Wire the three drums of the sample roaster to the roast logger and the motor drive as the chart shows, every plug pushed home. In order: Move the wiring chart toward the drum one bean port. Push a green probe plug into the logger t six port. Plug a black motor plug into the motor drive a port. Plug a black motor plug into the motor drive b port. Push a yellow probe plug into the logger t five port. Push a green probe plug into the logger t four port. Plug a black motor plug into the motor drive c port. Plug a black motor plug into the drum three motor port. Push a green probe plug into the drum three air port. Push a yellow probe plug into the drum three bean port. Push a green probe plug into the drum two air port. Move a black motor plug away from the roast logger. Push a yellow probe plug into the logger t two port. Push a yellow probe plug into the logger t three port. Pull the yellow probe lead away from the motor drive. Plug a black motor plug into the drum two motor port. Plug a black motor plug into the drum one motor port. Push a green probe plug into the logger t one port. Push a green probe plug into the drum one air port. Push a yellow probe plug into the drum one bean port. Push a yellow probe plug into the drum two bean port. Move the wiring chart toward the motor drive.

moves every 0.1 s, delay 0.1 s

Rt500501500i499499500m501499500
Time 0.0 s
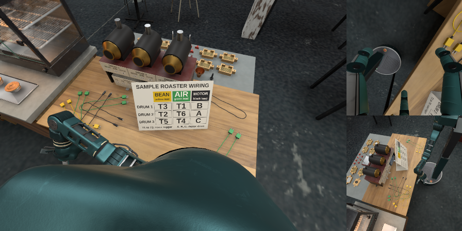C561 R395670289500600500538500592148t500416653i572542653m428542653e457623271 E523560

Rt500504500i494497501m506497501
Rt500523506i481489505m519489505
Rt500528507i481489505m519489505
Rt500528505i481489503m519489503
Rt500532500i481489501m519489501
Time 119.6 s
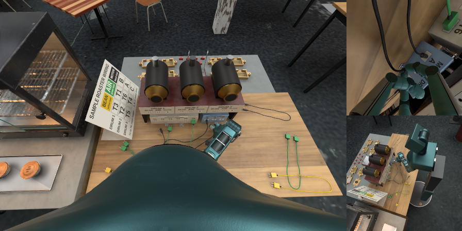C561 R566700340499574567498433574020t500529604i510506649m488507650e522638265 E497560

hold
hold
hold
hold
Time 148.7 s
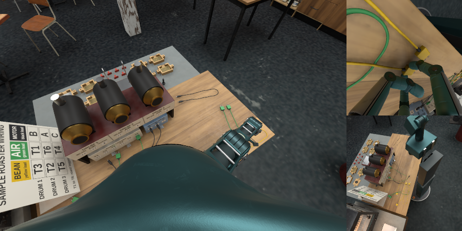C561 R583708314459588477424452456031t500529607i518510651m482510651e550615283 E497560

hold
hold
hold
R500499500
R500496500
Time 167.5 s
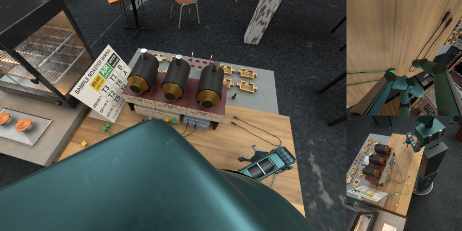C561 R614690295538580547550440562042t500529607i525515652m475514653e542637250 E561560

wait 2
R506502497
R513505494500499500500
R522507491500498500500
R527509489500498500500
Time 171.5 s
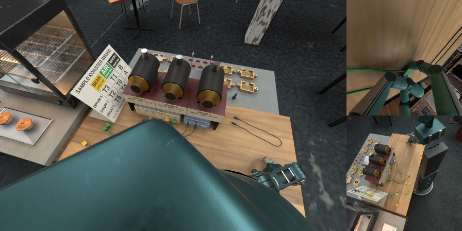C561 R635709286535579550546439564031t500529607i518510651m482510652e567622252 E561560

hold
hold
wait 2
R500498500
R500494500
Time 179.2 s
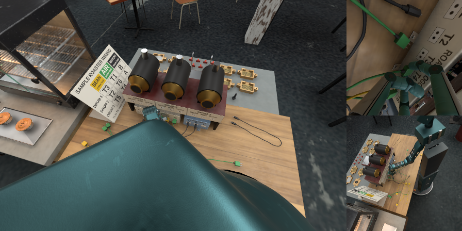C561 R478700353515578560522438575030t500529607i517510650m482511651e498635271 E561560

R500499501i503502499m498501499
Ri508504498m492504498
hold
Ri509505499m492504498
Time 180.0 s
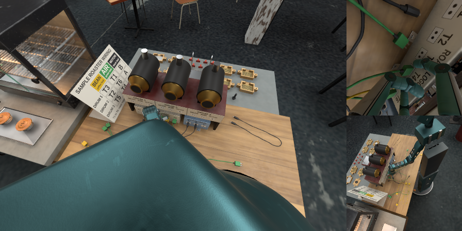C561 R478700354515578561522438575044t500529607i526515651m473515652e498635272 E561560

Rm507496502
Rm505497502
Rm500500499
Rm497502499
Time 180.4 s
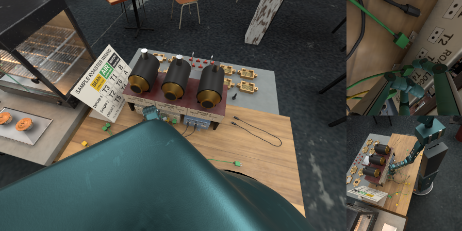C561 R478700354515578560522438575039t500529607i526515652m478512653e498635271 E561560

R500499499
R500496498
R500493496
R502491494
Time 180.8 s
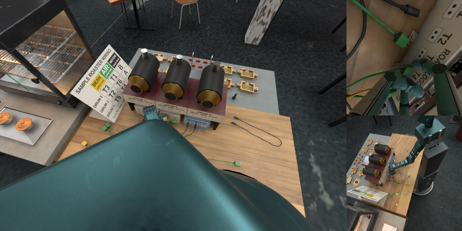C561 R478698353515578560522438575042t500529607i526515652m475514653e498636270 E561560

R505492493501499500500
R509493491
R512494489500498499500
R517495486500497499500
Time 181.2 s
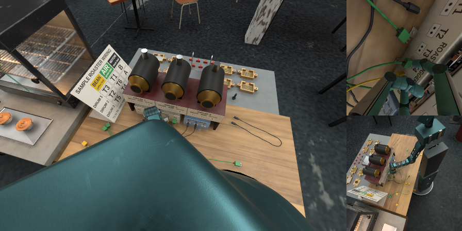C561 R482695349514578561521437575042t500529607i526515652m475514653e500638266 E561560

R521496484501497500500
R527497480501496500500
R532497477501495499500
R537498473501494499500
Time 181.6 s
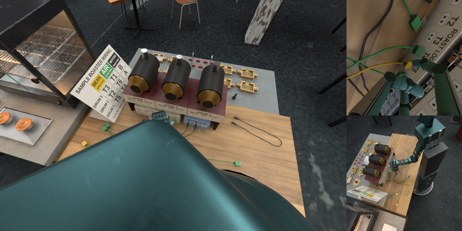C561 R492694341510577563516437576042t500529607i526515652m475514653e506642255 E561560

R539498471501494499500
R539499471501494499500
R537499473501495499500
R532499477500496499500
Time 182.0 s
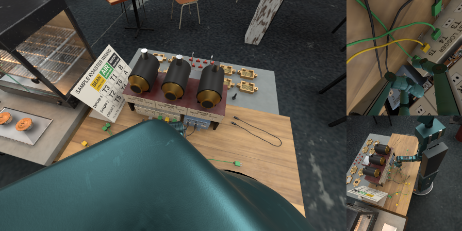C561 R510693328504576565508435576042t500529607i526515652m475514653e511644240 E561560

R527499481500496499500
R520500486
R514500490500498500500
R509499494
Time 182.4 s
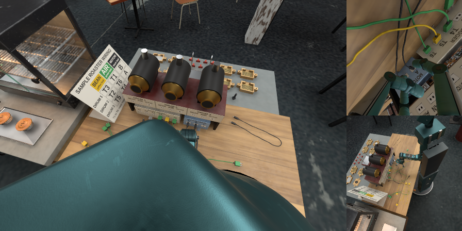C561 R517692323502576565505435576042t500529607i526515652m475514653e511644234 E561560

R506500496
R503500498500500499500
R501500499
hold
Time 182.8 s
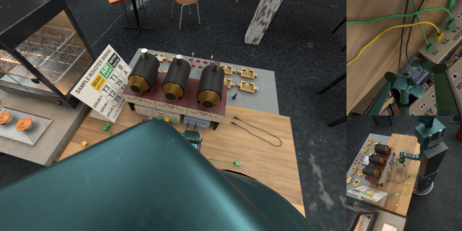C561 R519692322502576565504435576042t500529607i526515652m475514653e511644233 E561560

hold
B500500500
B498500494
B494500484
B489500470
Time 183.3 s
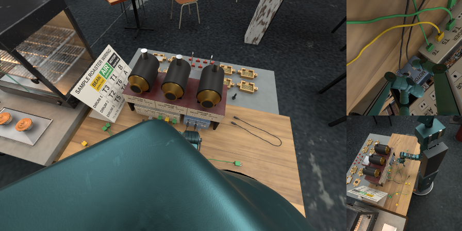C561 R519692322502576565504435576042t500529607i526515652m475514653e511644232 E561560

B484501456
R500499499 B480501443
B477502432
R500500499 B474502423
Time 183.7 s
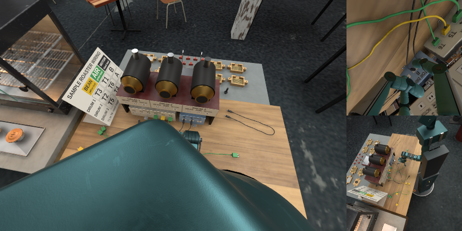C561 R519692322502576565504435576042t500529607i526515652m475514653e512644234 E561560

B471503416
R500500500 B469503410
B468504407
B468504407
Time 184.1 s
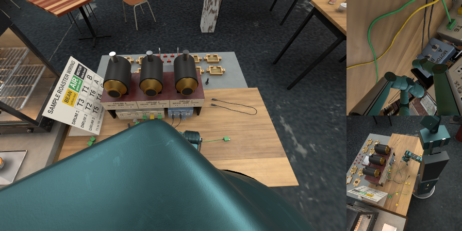C561 R519692322502576565504435576042t500529607i526515652m475514653e511644233 E561560

B468504410
B469504415
B470504420
B473504428
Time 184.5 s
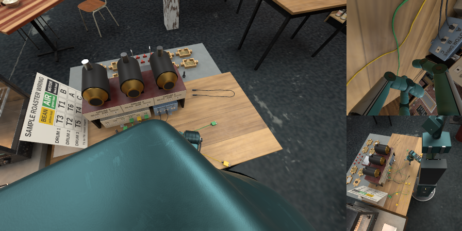C561 R519692322502576565504435576042t500529607i526515652m475514653e512644234 E561560

B476503438
B480503450
B484503461
R500501501 B489502473
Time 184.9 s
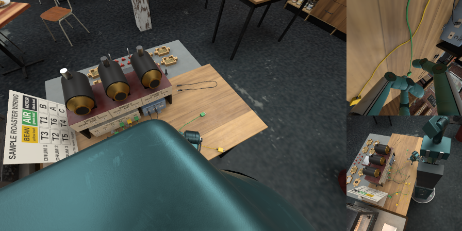C561 R519692322502576565504435576042t500529607i526515652m475514653e512644234 E561560

B494502486
R500500501 B500502496
R500500501 B510502500
B525502500
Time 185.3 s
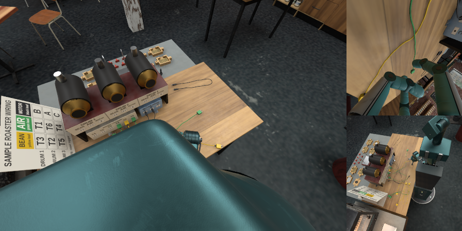C560 R519692322502576565504435576042t500529607i526515652m475514653e512644233 E561560

B540502497
B551501494
B558501493
B561501494
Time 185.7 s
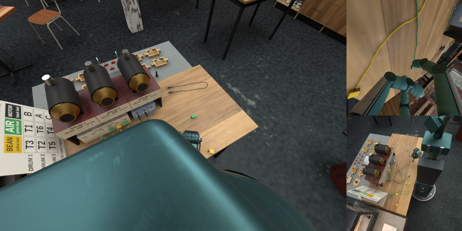C561 R519692322502576565504435576042t500529607i526515652m475514653e511644233 E561560

B561501494
B556500494
B546500493
B534500494
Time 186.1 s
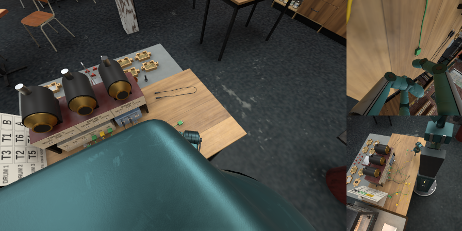C561 R518693322502576565504435576042t500529607i526515652m475514653e510644232 E561560

B520500494
B507500496
B502500504
B503500515
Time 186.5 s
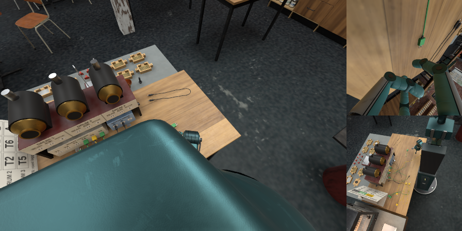C561 R519692322502576565504435576042t500529607i526515652m475514653e511644233 E561560

B506500523
B508500530
B511500536
B513500542
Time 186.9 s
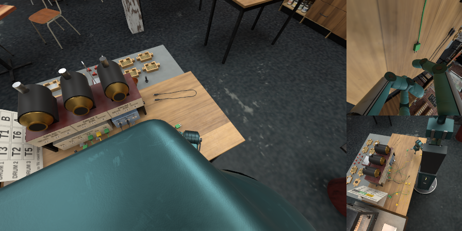C561 R519692322502576565504435576042t500529607i526515652m475514653e511644233 E561560

B514501548
R498499500 B516501554
B518501559
B520501564
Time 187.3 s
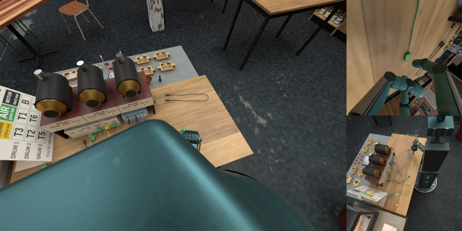C561 R519692322502576565504435576042t500529607i526515652m475514653e511644232 E561560

R501501501 B521501569
B522501574
B523502577
B524502581
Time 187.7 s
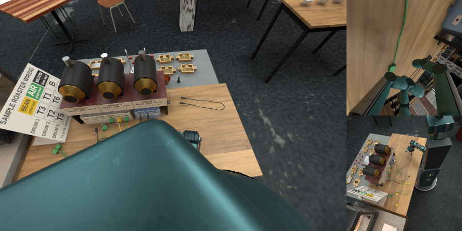C561 R518692322502576565504435576042t500529607i526515652m475514653e511644233 E561560

B525502582
B525502584
B525502586
R500500500 B525502586
